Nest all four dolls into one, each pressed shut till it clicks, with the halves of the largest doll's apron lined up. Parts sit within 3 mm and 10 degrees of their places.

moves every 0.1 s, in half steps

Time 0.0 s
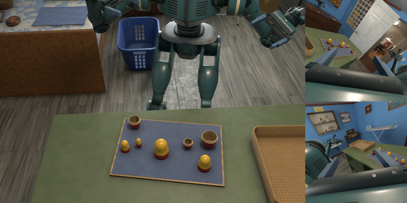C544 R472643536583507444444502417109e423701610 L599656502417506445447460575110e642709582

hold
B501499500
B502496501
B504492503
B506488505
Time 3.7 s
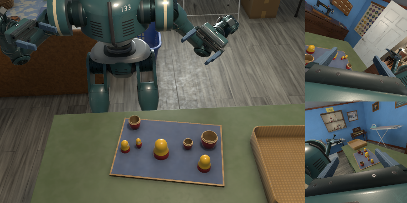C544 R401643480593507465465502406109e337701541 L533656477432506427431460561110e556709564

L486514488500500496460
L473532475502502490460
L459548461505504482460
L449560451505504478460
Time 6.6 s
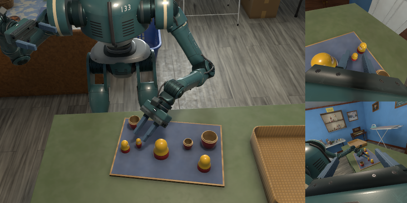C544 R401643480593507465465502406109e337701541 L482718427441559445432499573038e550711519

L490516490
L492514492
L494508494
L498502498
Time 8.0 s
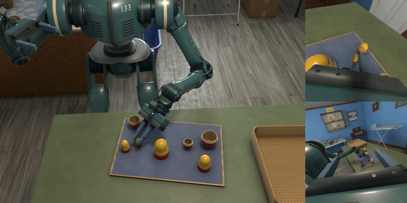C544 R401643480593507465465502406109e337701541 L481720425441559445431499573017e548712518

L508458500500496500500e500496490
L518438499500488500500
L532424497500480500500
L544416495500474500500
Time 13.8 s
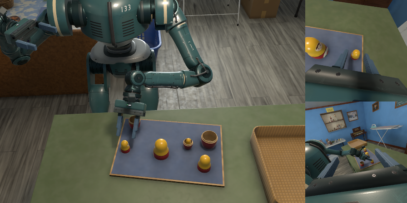C544 R401643480593507465465502406109e336701541 L470716426485568429402499520048e543701497

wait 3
L500500500
hold
hold
L498512492e502494496
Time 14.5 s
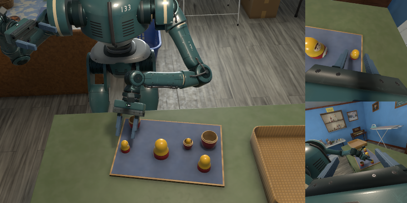C544 R401643480593507465465502406109e336701541 L470716426485569429402499520048e543701497

L497522482e504490492
L497524480e502490492
L496520486e502492494
L498516488e502494496
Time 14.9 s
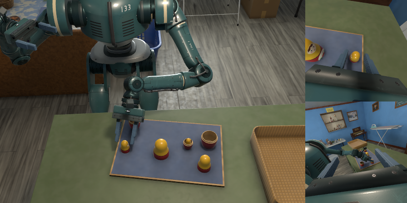C544 R401643480593507465465502406109e337701541 L469720423485569429402499520048e543699495

L498514490e502494496
L498510494
hold
hold
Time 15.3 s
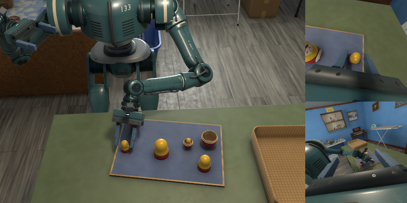C544 R401643480593507465465502406109e337701541 L469723421485569429402499520048e543698494

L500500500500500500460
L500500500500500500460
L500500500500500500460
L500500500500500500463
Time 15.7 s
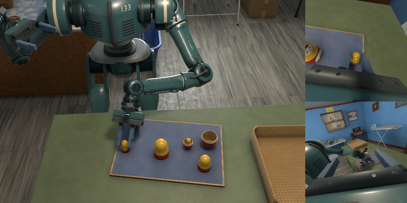C544 R401643480593507465465502406109e337701541 L469723421485569429402499520027e543698494

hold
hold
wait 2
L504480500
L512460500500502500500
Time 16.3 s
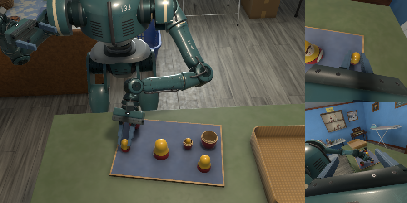C544 R401643480593507465465502406109e337701541 L469721421485569429402499520027e543697494

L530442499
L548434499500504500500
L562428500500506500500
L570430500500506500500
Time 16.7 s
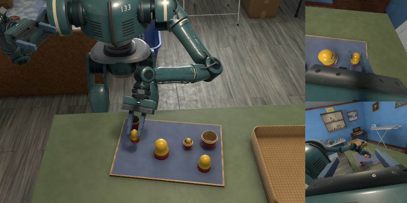C544 R401643480593507465465502406109e337701541 L480705421482568429403499524027e552690494

L578442500500506500500
L588458498500508500500
L596478499500508500500
L600498501500508500500
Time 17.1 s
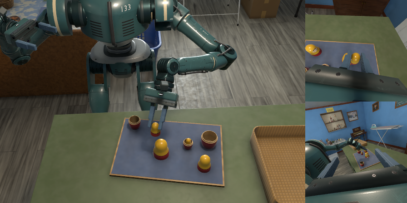C544 R401643480593507465465502406109e337701541 L500697421478568430404499529026e566682503

L598514501500508500500
L598526501500508500500
L590534501500508500500
L578536500500506500500
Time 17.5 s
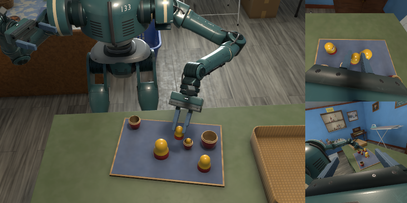C544 R401643480593507465465502406109e337701541 L520703421473568432406499535026e577676518

L554530502500504500500
L534520501
L520512501502502500500
hold
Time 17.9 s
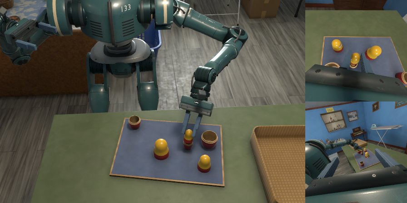C544 R401643480593507465465502406109e337701541 L527707421472568432407498537026e580674523

hold
L500500500
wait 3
L500508508
L500518516498498500500
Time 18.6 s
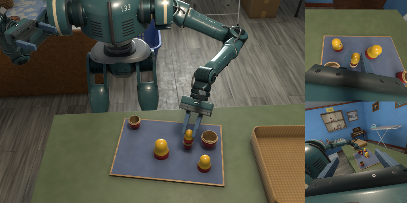C544 R401643480593507465465502406109e337701541 L527708422472568432407498537026e580673524

L502526514
L500528506
L500522500e500500498
L498516500
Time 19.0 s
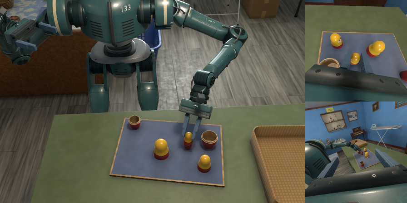C544 R401643480593507465465502406109e337701541 L527713423473568432407499536026e581674525

L500510500
L500512500
L500514500
L500516500502500500500
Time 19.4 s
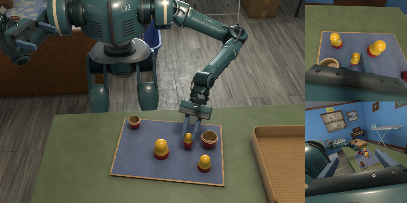C544 R401643481593507465465502406109e336701541 L527714423472567431407499536026e581674525

L502518502
L502518502
hold
hold
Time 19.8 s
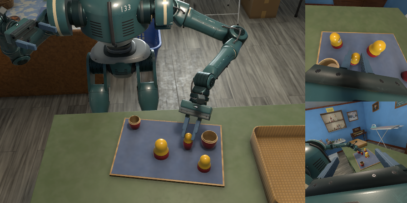C544 R401643481593507465465502406109e336701541 L527714423472566431407499537026e581674526

L498496502502500500500
L492474504500502500500
L470450513498510500500
L445440526500518500500
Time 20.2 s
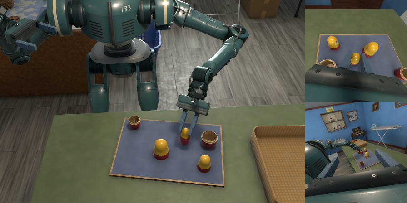C544 R401643480593507465465502406109e336701540 L522707425469566432409499541026e581673526

L425444538500526500500
L411452546500530500500
L405466549500532500500
L401480551502534500500
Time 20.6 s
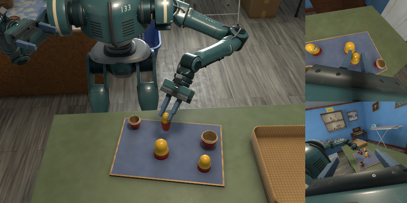C544 R401643480593507465465502406109e336701541 L503698436454567441420499560026e580672522

L396492553502536500500
L398498553500534500500
L402504553500532500500e475520461
L413506548500530500500
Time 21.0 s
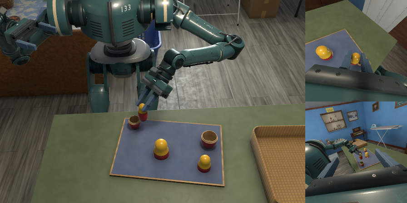C544 R401643480593507465465502406109e336701541 L481698447442567454438499578026e575677514

L441510532500522500500
L465516519502512500500
L484512510
L494506504500502500500
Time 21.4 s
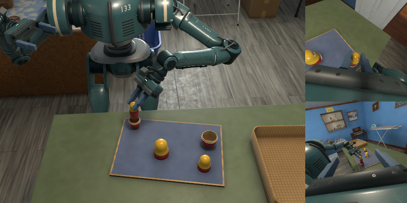C544 R401643480593507465465502406109e337701541 L475701451438568460444499583026e572680510

hold
hold
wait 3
L500522498
L500542498500500502500
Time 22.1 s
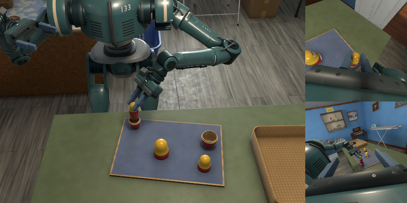C544 R401643480593507465465502406109e337701541 L474703451438568460445499583026e572681511

L500550500
L502546500
L500532500
L498518500
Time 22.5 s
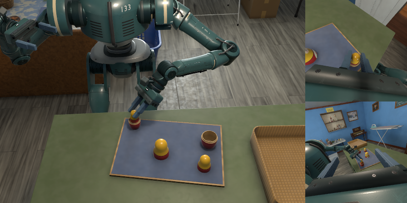C544 R401643480593507465465502406109e337701541 L474712451437567460445499583026e571685514

L500510500
L502506500
L502504500
hold
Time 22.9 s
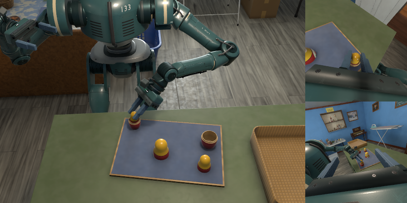C544 R401643480593507465465502406109e337701541 L475713451438567460445499583026e571685514

hold
L500500500500500500516
hold
hold
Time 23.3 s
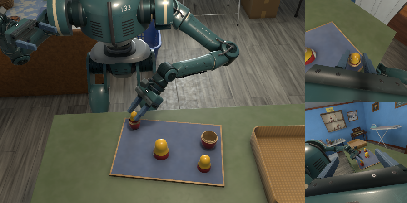C544 R401643480593507465465502406109e337701541 L475714451438567460445499583042e571685514

hold
hold
hold
L510482506500500500515
L526462511
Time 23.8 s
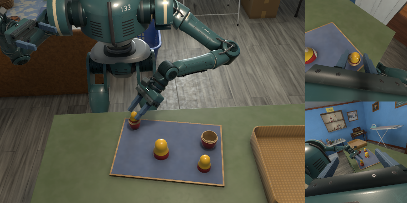C544 R401643480593507465465502406109e337701541 L476711451438567460445499583047e572684514

L550456495500498500500
L571460474500496498500
L581472452500494498500
L584484440500494500500
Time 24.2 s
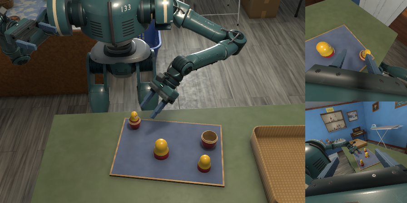C544 R401643480593507465465502406109e337701541 L489704446439567458442499582057e578675519

L586492434502494500500
L584494432500492498500
L586496432500492498500
L584500434500494500500
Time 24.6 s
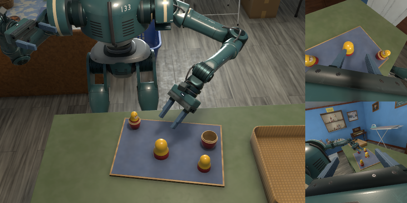C544 R401643480593507465465502406109e337701541 L510702430442568455438499578057e579673520

L586506434500494500500
L584514436500492498500
L582520436500492498500
L582526436500492498500
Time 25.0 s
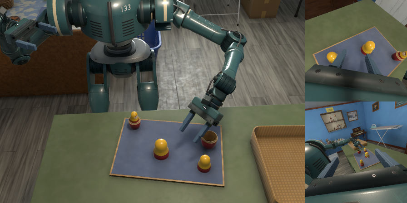C544 R401643480593507465465502406109e337701541 L526704418444568453435499576057e577674516

L578530440500494498500
L569532448500494498500
L549526461
L531516475500496498500
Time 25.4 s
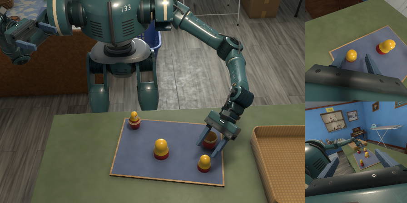C544 R401643480593507465465502406109e337701541 L541711406445568451432499573057e573677509

L516508486
L508504496500498500500
hold
hold
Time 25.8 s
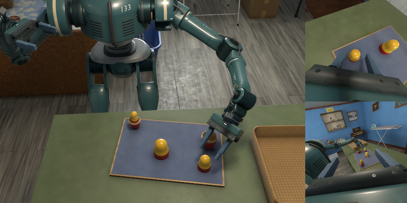C544 R401643480593507465465502406109e337701541 L542711405446568450431499573057e572677508

hold
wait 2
L494516494
L490532490
L486534490
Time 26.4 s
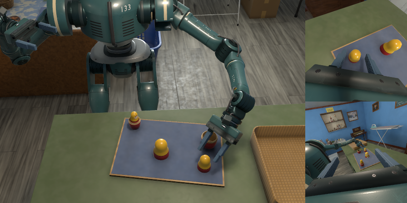C544 R401643480593507465465502406109e337701541 L542714404446568450431499573057e570678507

L488526492
L490522492
L492518492
L496510494
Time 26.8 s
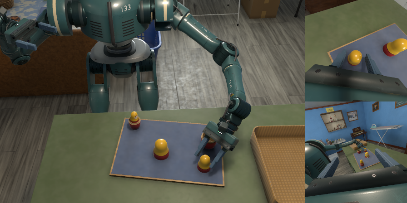C544 R401643480593507465465502406109e337701541 L539720402446568450431499573057e568680505

hold
hold
L500500500500500500460
L500500500500500500460
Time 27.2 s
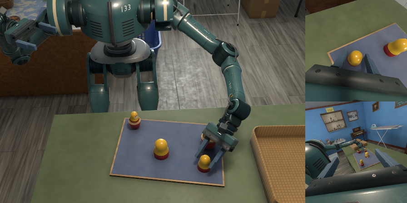C544 R401643480593507465465502406109e337701541 L539720402446568450431499573052e568681505

L500500500500500500460
L500500500500500500460
L500500500500500500490
L500500500500500500490
L500500500500500500490
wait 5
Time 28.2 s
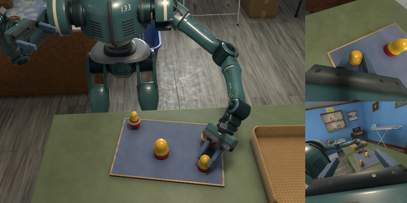C544 R401643480593507465465502406109e337701541 L539720402446568450431499572036e568681505

L494480504
L486458510
L469440523500502500500
L451434539500504500500
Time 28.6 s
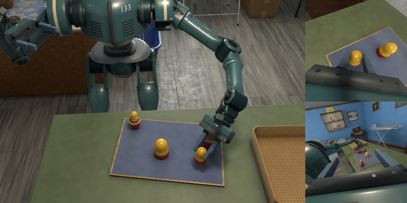C544 R401643480593507465465502406109e337701541 L534710406446568450432499573036e571678507

L437430548500506500500
L431432552500506502500
L424442556500508502500
L420454560502508500500
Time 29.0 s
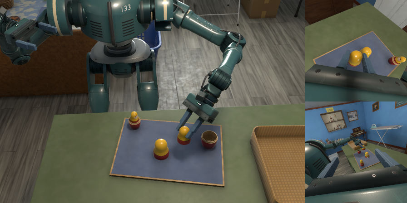C544 R401643480593507465465502406109e337701541 L519697417444568453435499576036e576673512

L414470564502508500500
L412482566500508502500e508490510
L410494566500508502500
L410498568500508500500
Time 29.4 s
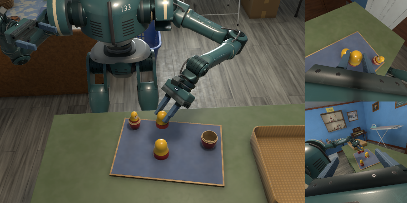C544 R401643480593507465465502406109e337701541 L500694432442568456439499579036e577671514

L410500568500508500500
L410500568500508502500
L416502564500506502500
L424506560502506500500
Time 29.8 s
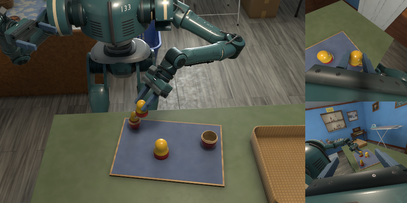C544 R401643480593507465465502406109e337701541 L481694446440568459443499582036e575674511

L445510542
L469514523500504500500
L486512510
L494506504
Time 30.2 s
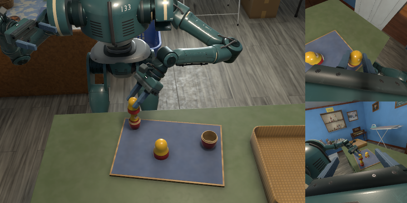C544 R401643480593507465465502406109e337701541 L475697451439568460445499583036e572677508

L498502502
hold
hold
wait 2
L502514500
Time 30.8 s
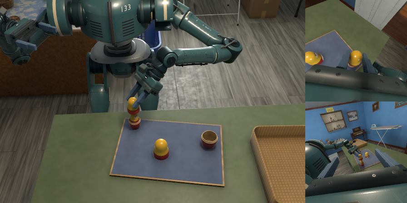C544 R401643480593507465465502406109e337701541 L475697451439568460445499583036e572677508

L502530500
L500540500
L500542500
L500538500
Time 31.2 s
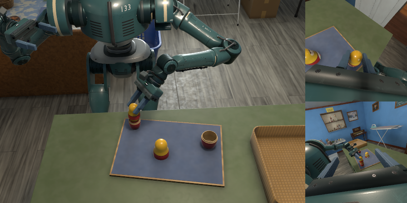C544 R401643480593507465465502406109e337701541 L475706451439568460445499583036e572680511

L500532498
L500522500e500502502
L500514500
L500510500
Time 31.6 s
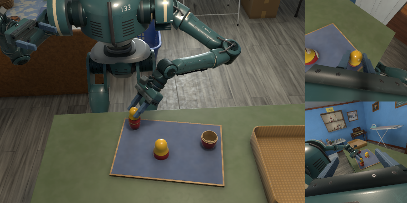C544 R401643480593507465465502406109e337701541 L475710451439568460445499583036e572681512

L500512502
L500512500
L500510500
L500512500
